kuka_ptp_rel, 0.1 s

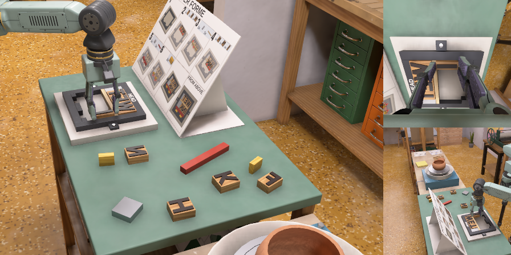R joints -84 104 71 124 68 98 51, 576 119 58, 0 0 -100, -100 9 0, 49. Torso joints 569. Base. Camera 253 -916 713, 41 73 -55, 88 -47 4

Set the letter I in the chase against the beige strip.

PTP_REL {A1 0.00, A2 0.05, A3 -0.10, A4 -0.06, A5 -0.10, A6 0.06, A7 0.02}
GRIP(64.2)
